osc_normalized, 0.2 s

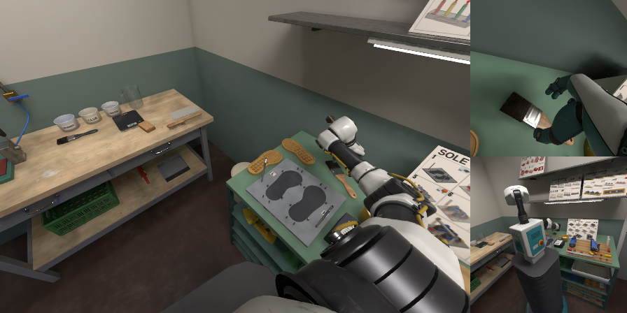R 291 -750 94, 0 0 -100, -37 -93 0, 66, tips 15 8 125, 24 89 126, 6 89 126, -10 40 65, -21 39 59. Base. Head -30 45. Camera 63 -48 670, 61 -35 -71, -50 -87 0

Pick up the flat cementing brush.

[-0.038, -0.009, -0.010, -0.011, 0.004, -0.060, -0.25, -0.005, 0.005, 0.000, 0.000, -0.013, 0.000, 0.000, -0.018, -0.006, 0.000, -0.005, -0.001, 0.000, 0.000, 0.004, 0.000, 0.000, 0.000, 0.000, 0.000]
